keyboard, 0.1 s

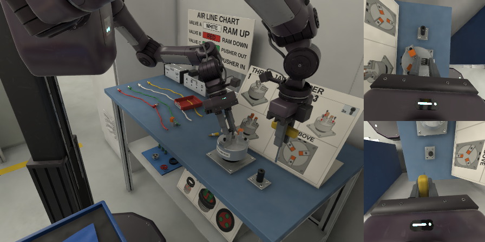R 258 366 514, 0 100 0, 80 0 60, 17. L 159 448 689, 31 85 -43, -81 0 -58, 22. Base. Camera 581, 0 51 86, 100 0 0

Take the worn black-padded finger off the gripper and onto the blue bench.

R> x17 L> x22
